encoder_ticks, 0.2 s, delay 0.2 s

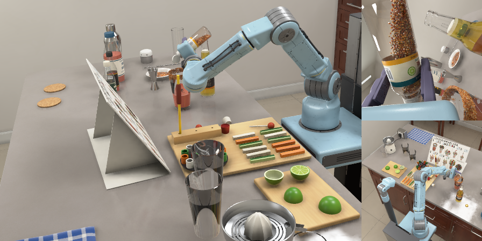R joints -36 40 -41 95 -109 115 -33, 546 -100 216, -22 -96 20, -51 -6 -86, 48. Torso joints 455. Base. Camera 930 1490 714, -18 -89 -43, -97 23 -8
1644,2505,1585,3134,809,3355,1671,48,455,0,0,2048

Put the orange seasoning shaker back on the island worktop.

1659,2483,1617,3143,844,3368,1826,38,456,0,0,2048
